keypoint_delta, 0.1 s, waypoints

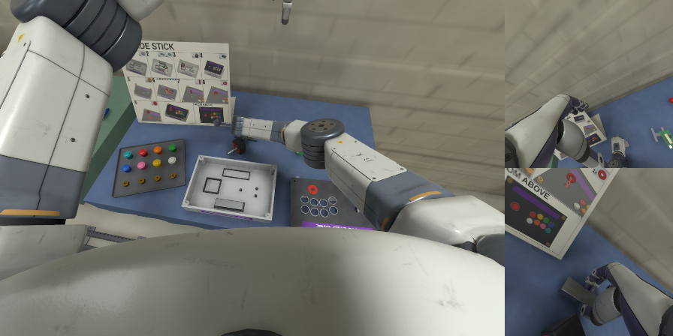R -31 707 557, 0 100 3, 22 -3 97, 25, tips 15 28 124, 24 68 125, 6 68 125, -10 40 63, -21 40 57. L 65 188 509, 0 100 0, 5 0 -100, 96, tips 15 12 123, 21 -106 124, 4 -106 125, -13 -107 122, -28 -104 102. Base. Head -3 62. Camera 730, 0 88 47, 100 0 0

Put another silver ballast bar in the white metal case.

R500497500503499515497500486t502523492i498488497m500489496r500501494l500501496 L500500500 B500500500 E499500
